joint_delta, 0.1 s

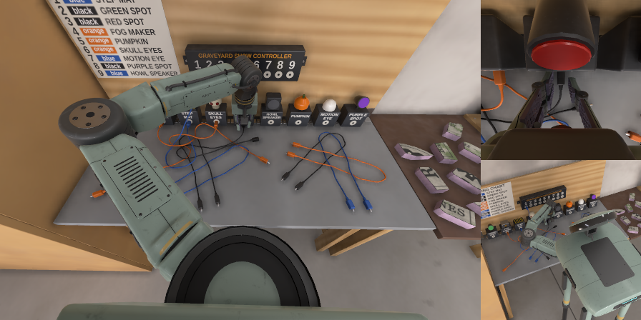R joints -52 100 92 105 -86 -77 -54, 786 0 41, 27 1 -96, 1 -100 0, 26. Torso joints 617. Base. Head 1 53. Camera 230 2 539, 60 1 -80, 2 -100 0

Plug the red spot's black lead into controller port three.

R499502497502498497500500
